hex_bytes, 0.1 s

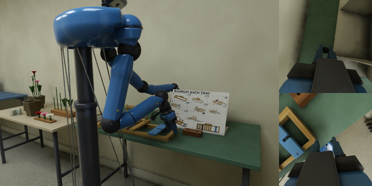R 184 413 1088, 30 94 17, 50 0 -87, 44. L 400 420 1576, 50 81 -32, -54 0 -84, 21. Base. Camera 1306, 0 17 99, 100 2 0

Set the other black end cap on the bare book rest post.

8008008008008008008907F8811802800800800FFF800800800
